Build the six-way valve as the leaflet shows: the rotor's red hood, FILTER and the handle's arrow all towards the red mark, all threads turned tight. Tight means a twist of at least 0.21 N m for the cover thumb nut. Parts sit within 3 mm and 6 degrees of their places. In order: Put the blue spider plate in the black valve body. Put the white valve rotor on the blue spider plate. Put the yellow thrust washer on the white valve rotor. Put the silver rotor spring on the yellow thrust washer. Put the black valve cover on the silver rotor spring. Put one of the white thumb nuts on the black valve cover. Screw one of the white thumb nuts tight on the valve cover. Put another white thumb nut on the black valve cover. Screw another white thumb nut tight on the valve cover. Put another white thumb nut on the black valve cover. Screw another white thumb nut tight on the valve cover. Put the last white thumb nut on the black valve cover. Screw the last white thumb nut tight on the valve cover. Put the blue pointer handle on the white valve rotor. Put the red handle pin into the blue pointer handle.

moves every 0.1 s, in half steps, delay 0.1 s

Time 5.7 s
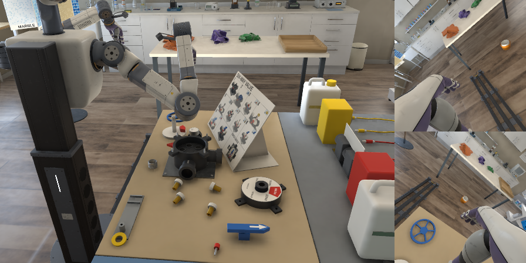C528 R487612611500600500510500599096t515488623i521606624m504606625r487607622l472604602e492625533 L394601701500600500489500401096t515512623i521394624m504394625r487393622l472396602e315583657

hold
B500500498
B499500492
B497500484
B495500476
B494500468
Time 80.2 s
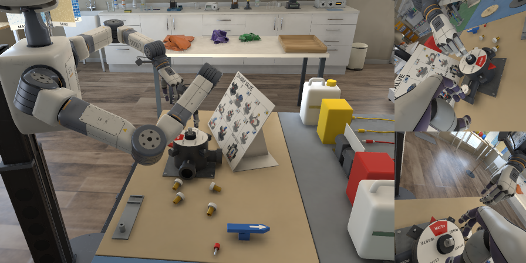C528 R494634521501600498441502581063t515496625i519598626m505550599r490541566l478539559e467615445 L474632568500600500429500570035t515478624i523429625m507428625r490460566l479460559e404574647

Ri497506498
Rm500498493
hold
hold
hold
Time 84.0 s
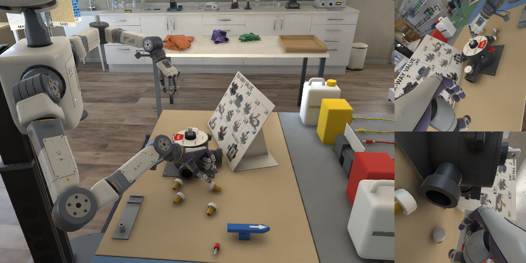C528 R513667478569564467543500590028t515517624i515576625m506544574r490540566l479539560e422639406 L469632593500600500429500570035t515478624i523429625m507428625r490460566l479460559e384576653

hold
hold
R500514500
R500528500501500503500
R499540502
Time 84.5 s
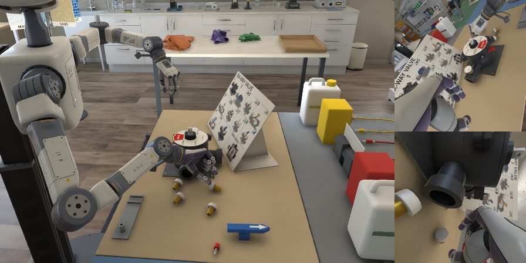C528 R513670478569564467543500590028t515517624i515576625m506544574r490540566l479539560e421640407 L469632593500600500429500570035t515478624i523429625m507428625r490460566l479460559e384576653

R500540500
R500534500
R500524500
hold
R500504500
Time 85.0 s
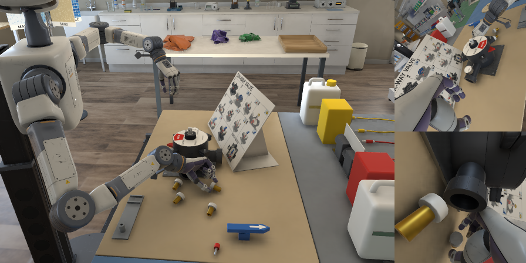C528 R513677479569565467543500590028t515517624i515576625m506544574r490540566l479539560e419643408 L469632593500600500429500570035t515478624i523429625m507428625r490460566l479460559e384576653

hold
Rt500506500i500495500
hold
Ri500495500
Rt500504500i500495500
Rt500504500i500495500
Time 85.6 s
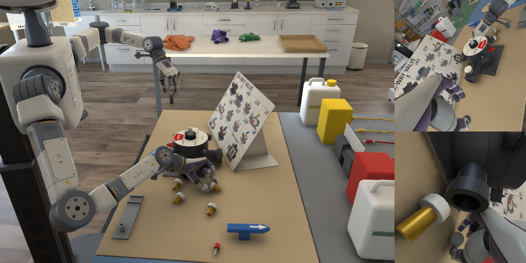C528 R513678479569565467543500590020t515523624i515571625m506544574r490540566l479539560e419643408 L469632593500600500429500570035t515478624i523429625m507428625r490460566l479460559e384576653

Rt500504500i500495500
Rt500504500i500495500
Rt500502500i500499500
Rt500505499i501494499r500500499l500501499
Rt500510497i501489497m500500497r500500497l501501498
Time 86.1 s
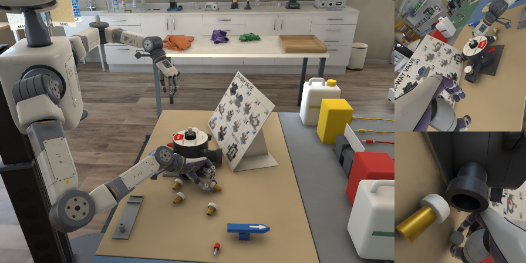C528 R513677479569565467543500590014t515526625i515568626m506544574r490540566l479539560e419643408 L469632593500600500429500570035t515478624i523429625m507428625r490460566l479460559e384576653

Rt501514496i502485496l501500497
Rm500500497r500500497l501500497
Rt501515496i502485496m500500497r500500497
Rm500500497r500500497l500500498
Rm500500497r500500497l500500498
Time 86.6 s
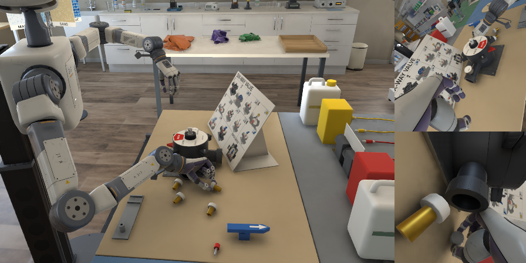C528 R513678479569565467543500590013t515528624i515566625m506544569r490540562l479539556e419643408 L469632593500600500429500570035t515478624i523429625m507428625r490460566l479460559e384576653

hold
Rm500500497r500500497l500501498
R500496500
R500486500
R502468501m500501497r500501498l500501498
R500446507502498504500
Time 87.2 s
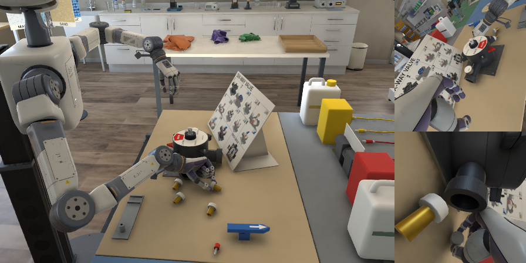C528 R513676478569565467543500590013t515528624i515566625m506544565r490540558l479540553e420642408 L469632593500600500429500570035t515478624i523429625m507428625r490460566l479460559e384576653

R500424519505496512500
R501402533508492521500r499501499l500501499
R503388546512488530500
R503380553515486534500
R502384555515486537500r500502500
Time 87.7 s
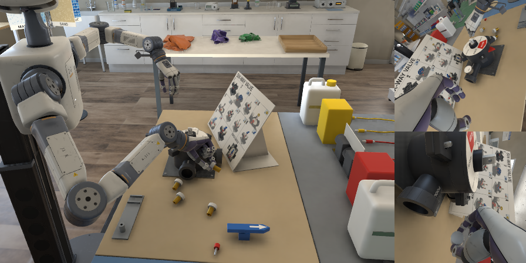C528 R513653486559577476537501593013t515528624i515566625m506545563r490542556l478542551e436632409 L469632593500600500429500570035t515478624i523429625m507428625r490460566l479460559e384576653

R501404554514488536500
R502428555514486536500
R505456563514484543500
R507478574515482553500
R507492590513480561500
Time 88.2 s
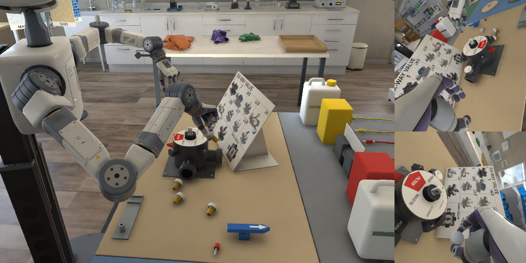C528 R512635502530595492525500597013t515528624i515566625m506545563r490543556l478542551e455624424 L469632593500600500429500570035t515478624i523429625m507428625r490460566l479460559e384576653

R508498600511476567500
R507498602510476566500
R506500596509478563500
R505502582507482555500
R504506565506486545500
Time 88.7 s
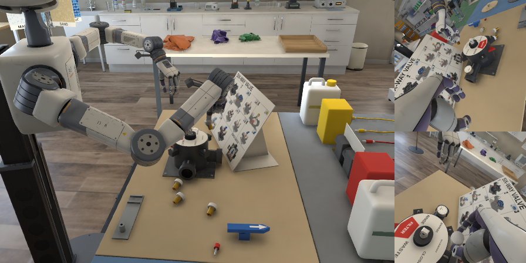C528 R512635527474597502505500600013t515528624i515566625m506545563r490543556l478542551e468615456 L469632593500600500429500570035t515478624i523429625m507428625r490460566l479460559e384576653

R502518543503490530500
R500532523503494515500
R502542508501498505500
R502544501
R501530498
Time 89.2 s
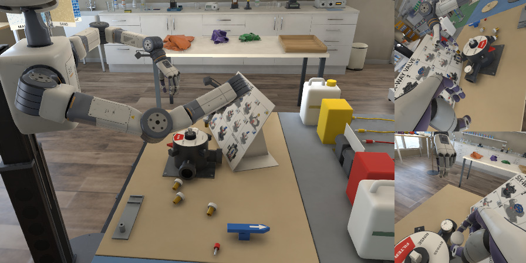C528 R512641535456590502499497600013t515528624i515566625m506545563r490543556l478542551e469612467 L469632593500600500429500570035t515478624i523429625m507428625r490460566l479460559e384576653

hold
R500502500
hold
hold
R500504500499500502500
R501508498498500503500
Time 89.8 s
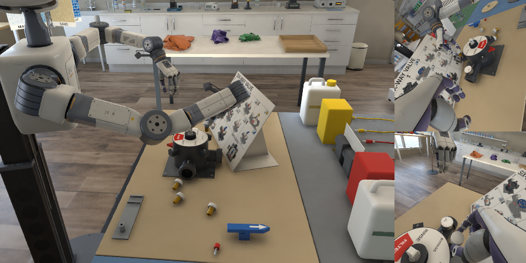C528 R512644535456590502499497600013t515528624i515566625m506545563r490543556l478542551e469613467 L469632593500600500429500570035t515478624i523429625m507428625r490460566l479460559e384576653

R502510501498500503500
R502512501496500502500
R502514501
R500514500
R500510500t503515496
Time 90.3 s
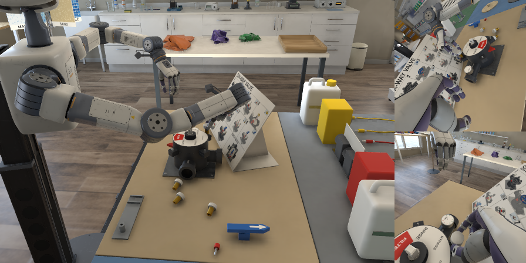C528 R512647535454589500499500600013t515528624i515566625m506545563r490543556l478542551e469612469 L469632593500600500429500570035t515478624i523429625m507428625r490460566l479460559e384576653

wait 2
Rt501511497i501489497
Rt500504499i500496499
Rt500499500i500501500
Rt500497500i500503500
Rt500495500i500505500
Rt500485500i500516500m500499505r500498503l500498504
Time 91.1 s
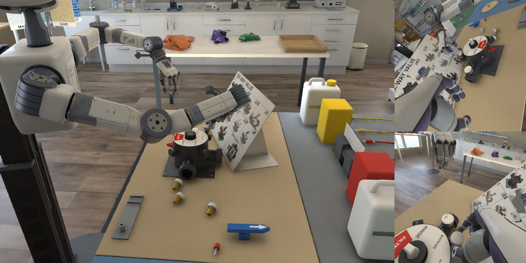C528 R512648535454589500499500600017t515525624i515568625m506545563r490543556l478542551e468613469 L469632593500600500429500570035t515478624i523429625m507428625r490460566l479460559e384576653

Rt500487500i500513500m500498507r500499503l500499503
Rt500492500m500499509r500498506l501498506
Rm500500506r500499503
Rm500501504r500500502l500500503
R500500500501500498500i500499500r500500502l500500502
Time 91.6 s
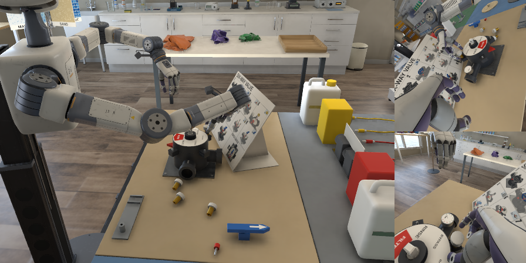C528 R512648535454589500499500600035t515512624i515582626m506543572r490541562l479539557e468613469 L469632593500600500429500570035t515478624i523429625m507428625r490460566l479460559e384576653

R497498501500500481500
R494498499499500462500m500500501r500500502
R491496495500500456500r500500502l501500501
R491496492500502461500
R492496490500500468500
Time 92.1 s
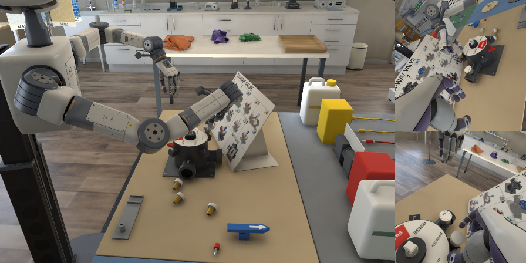C528 R512648534477597500499500600035t515512624i515581626m506544574r490541564l479539559e466620459 L469632593500600500429500570035t515478624i523429625m507428625r490460566l479460559e384576653

R495498488500500472500r500499501l500500501
R496498486500500477500
R500498484501500479500
R522498474501500487500
R544500465
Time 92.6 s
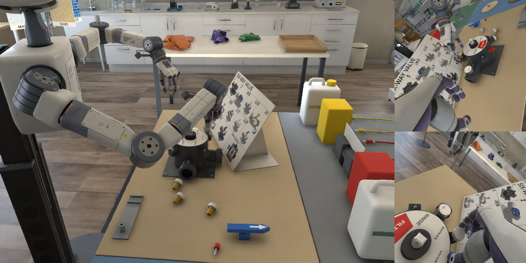C528 R512647531499600500499500600036t515512624i515582626m506544574r490540566l479539560e463624450 L469632593500600500429500570035t515478624i523429625m507428625r490460566l479460559e384576653

R539502462
R514502469
R477500480
R450498491
R437500505
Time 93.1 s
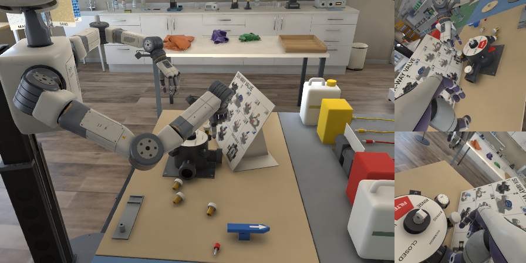C528 R515647523500600500500500600035t515512624i514581625m506544574r490540566l479539560e462624445 L469632593500600500429500570035t515478624i523429625m507428625r490460566l479460559e384576653

R431500522i502503500
R451502532i501510501
R485502533i500509500
R524502521i500502500
R551500507
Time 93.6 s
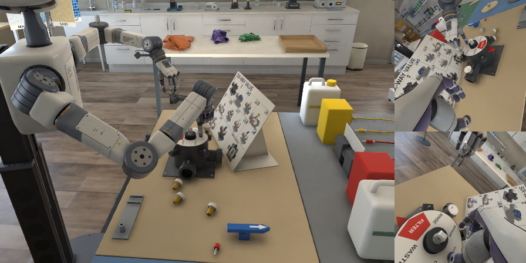C528 R505647528500600500499500600036t515513624i515583625m506544574r490540566l479539560e461627446 L469632593500600500429500570035t515478624i523429625m507428625r490460566l479460559e384576654

R564500494i500498500
R564500482
R544502473i498490500
R515502471i499492500
R477500480i500499500
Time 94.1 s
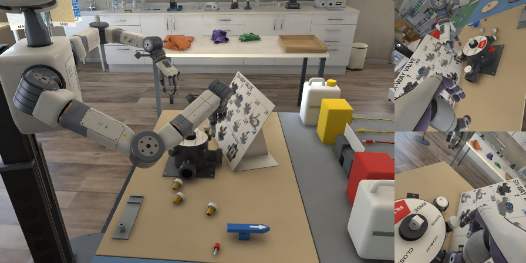C528 R518648525500600500499500600035t515512624i515581625m506544574r490540566l479539560e464622449 L469632593500600500429500570035t515478624i523429625m507428625r490460566l479460559e384576653

R450498491
R437500505
R432500520i502505501
R451502532i501511501
R486502531i500509500 L500502504
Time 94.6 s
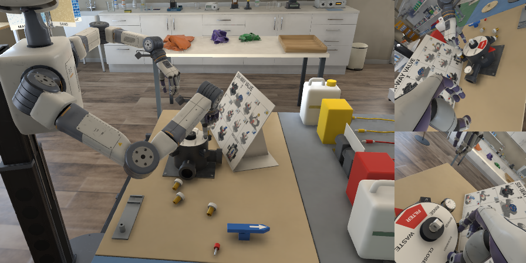C528 R505647525500600500500500600034t515513624i515579626m506544574r490540566l479539560e459628444 L469631592500600500429500570035t515478624i523429625m507428625r490460566l479460559e384576653

R524502521i500501500
R551502507
R561500494i500498500
R564500482
R546500474i498491500
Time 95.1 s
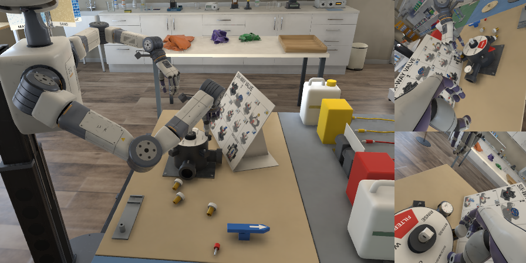C528 R513647528500600500499500600039t515512624i516589625m506544574r490540566l479539560e463623450 L469632593500600500429500570035t515478624i523429625m507428625r490460566l479460559e384576653

R515502471i499492500
R478500478i500498500
R450498491i500501500
R437500505
R432500520i502504500
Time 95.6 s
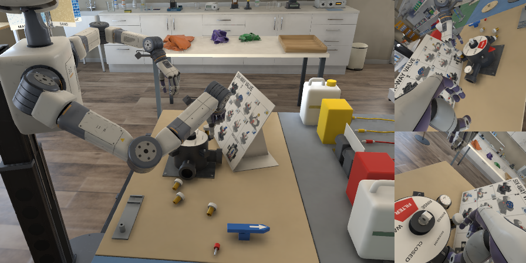C528 R513647523501600500500500600032t515513624i514574625m506544574r490540566l479539560e461626444 L470632593500600500429500570035t515478624i523429625m507428625r490460566l479460559e384576653

R449502531i501511501
R483502532i501510501
R524502521i500502500
R551502507i500499500
R563500495
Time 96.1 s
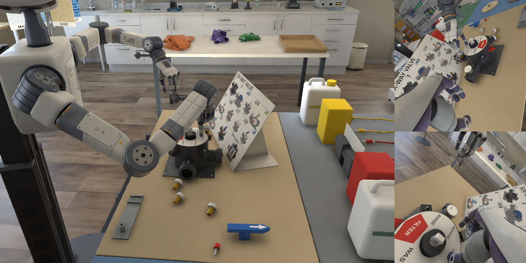C528 R508648529500600500499500600036t515513624i516584626m506544574r490540566l479539560e461626448 L469632593500600500429500570035t515478624i523429625m507428625r490460566l479460559e384576653

R564500482i498496500
R544502473i498491500
R515502471i499492500
R477500480i500498500
R450498491i500501500
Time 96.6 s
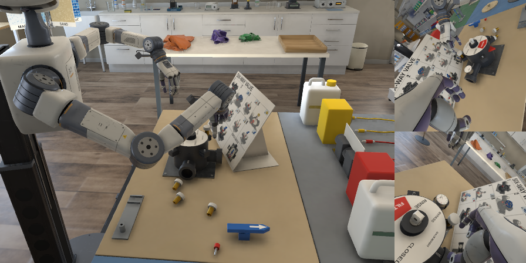C528 R517648524500600500499500600034t515512624i514580626m506544574r490540566l479539560e463624448 L470632593500600500429500570035t515478624i523429625m507428625r490460566l479460559e384576653

R437500505
R432500520i502504500e485518482
R451502532i501511501
R483502532i501511500
R524502521i500502500
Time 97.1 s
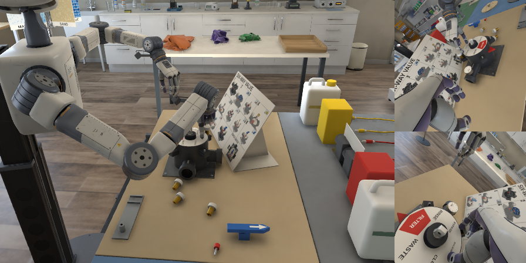C528 R504648527500600500499500600035t515513624i515581626m506544574r490540566l479539560e460627445 L469632593500600500429500570035t515478624i523429625m507428625r490460566l479460559e384576653

R546502509i500499500
R537500501
Ri498496500
R508500495i498493500
Ri498492500
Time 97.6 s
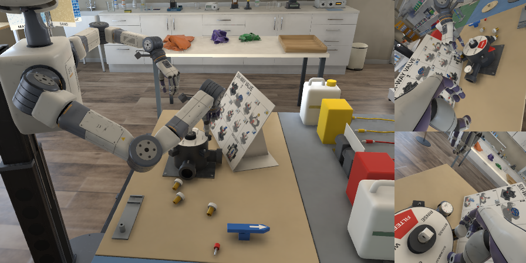C528 R510648529500600500499500600038t515512624i516587625m506544574r490540566l479539560e462625449 L469632593500600500429500570035t515478624i523429625m507428625r490460566l479460559e384576653

Ri499491500
R503500495i499489500
Ri500488499
Ri500487499
Ri500487499
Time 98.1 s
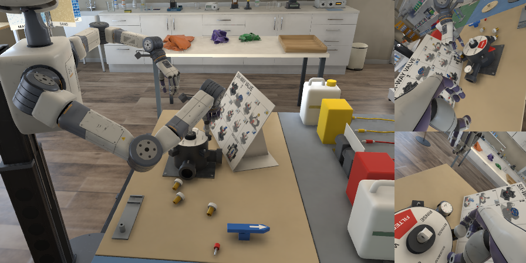C528 R511648530500600500499500600038t515512624i515586625m506544574r490540566l479539560e462625449 L469632593500600500429500570035t515478624i523429625m507428625r490460566l479460559e384576653

R508500491i500487499
R528500484i500486499
R548500475i500485499
R540500468i501484499
R514500469i502489499
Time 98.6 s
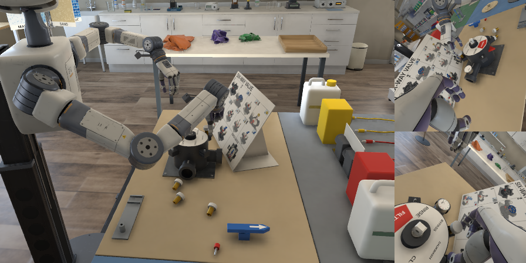C528 R517648527500600500499500600032t515512624i514575625m506544574r490540566l479539560e464622449 L469632593500600500429500570035t515478624i523429625m507428625r490460566l479460559e384576653

R477500480i500505501
R451500492i500509501
R436500506i500510501
R436502518i501509501
R455504529i501513501
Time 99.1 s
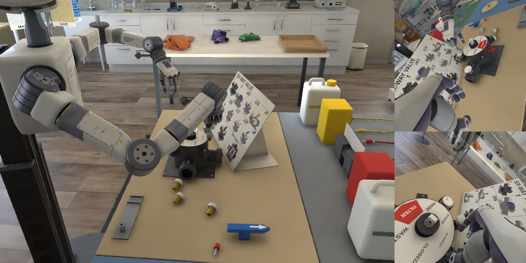C528 R508647523500600500500500600031t515513624i515572625m506544574r490540566l479539560e460627443 L469632593500600500429500570035t515478624i523429625m507428625r490460566l479460559e384576653

R487502530
R523500523i500501500
R550500509
R562500493i499498500
R562500481i498496500
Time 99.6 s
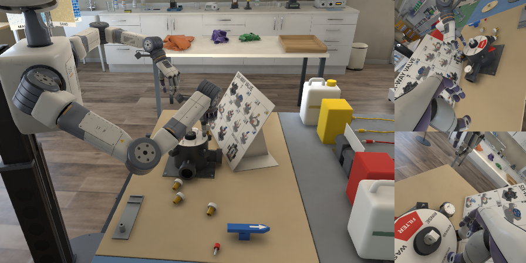C528 R510648529500600500498500600038t515512624i517587626m506544574r490540566l479539560e463624449 L469632593500600500429500570035t515478624i523429625m507428625r490460566l479460559e384576653

R544502473i498491500
R515502471i500492500
R477500480i500498500
R450498491i500501500
R437500505
